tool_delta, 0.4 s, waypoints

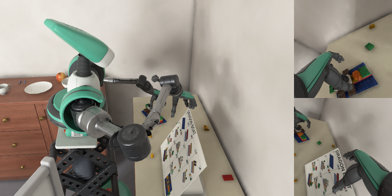R 147 657 1013, 1 100 -1, 71 0 70, 96, tips 15 -12 123, 21 106 124, 4 106 125, -13 107 122, -28 104 102. L 54 880 1419, 1 100 -1, -89 1 -46, 82, tips 15 2 124, 23 -94 126, 6 -95 125, -10 -40 66, -21 -39 60. Base. Camera 1700, -1 50 87, 100 2 0

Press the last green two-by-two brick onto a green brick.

R500500500500500500500 L578459521500500491481t500488500i500509499m500509500r500500500l499500500 B500500500
